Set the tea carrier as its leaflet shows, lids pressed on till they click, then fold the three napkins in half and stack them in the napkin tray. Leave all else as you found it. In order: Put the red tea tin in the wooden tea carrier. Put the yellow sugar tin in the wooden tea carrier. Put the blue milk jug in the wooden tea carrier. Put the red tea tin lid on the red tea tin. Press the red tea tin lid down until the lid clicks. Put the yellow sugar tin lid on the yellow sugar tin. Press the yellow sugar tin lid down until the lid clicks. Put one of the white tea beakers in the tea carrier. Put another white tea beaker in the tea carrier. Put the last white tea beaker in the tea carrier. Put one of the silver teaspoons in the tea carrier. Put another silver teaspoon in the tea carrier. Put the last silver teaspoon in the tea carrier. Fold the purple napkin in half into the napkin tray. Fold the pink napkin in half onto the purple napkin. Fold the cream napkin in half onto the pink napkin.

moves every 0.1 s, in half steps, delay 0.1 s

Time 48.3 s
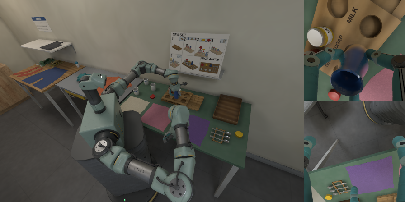C542 R510674354500600500481500598142t500418647i571541647m429541647e501634287 L527699490512597520550512414046t500532646i527485646m474485646e454632509

L572504481
L563502488
L551502503
L538502517
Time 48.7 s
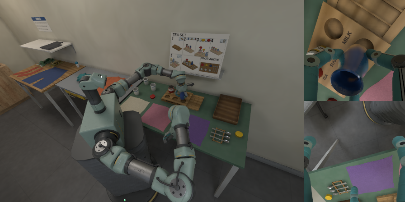C542 R510674354500600500481500598142t500418647i571541647m429541647e501634287 L539700487512597520550512414046t500532646i527485646m474485646e465633500

L529502531
L524502537
L523504541m513508494
L524504544
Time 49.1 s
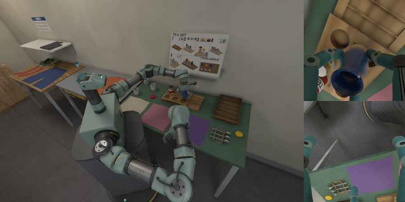C542 R510674354500600500481500598142t500418647i571541647m429541647e501634287 L545701493512597520550512414046t500532646i527485646m474485646e469635496

L524504542
L523502541
L520504536
L514508529
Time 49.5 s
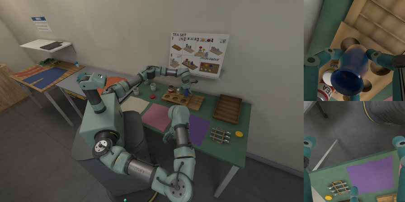C542 R510674354500600500481500598142t500418647i571541647m429541647e501634287 L550702500512597520550512414046t500532646i527485646m474486646e471637494

L509510521
L505508515
hold
hold
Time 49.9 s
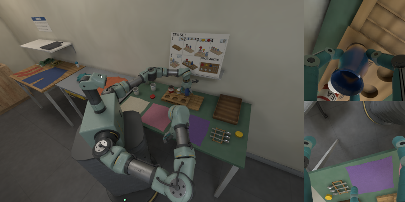C542 R510674354500600500481500598142t500418647i571541647m429541647e501634287 L552704504512597520550512414046t500532646i527485646m474486646e474639491

hold
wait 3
L494498500
Lt500488496i488509496m513507495
hold
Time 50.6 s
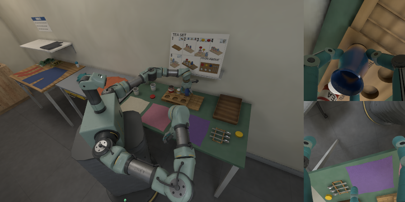C542 R510674354500600500481500598142t500418647i571541647m429541647e501634287 L552705504513597521550512414046t500532646i527485646m474486646e474640491

hold
hold
L496500499
L496504500
L497508501
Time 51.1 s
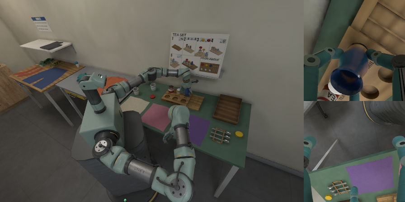C542 R510674354500600500481500598142t500418647i571541647m429541647e501634287 L552705504513597521550512414046t500532646i528486646m474485646e473640491

L497510501i486508495m512508495
L496512499
L496512499
L496512499
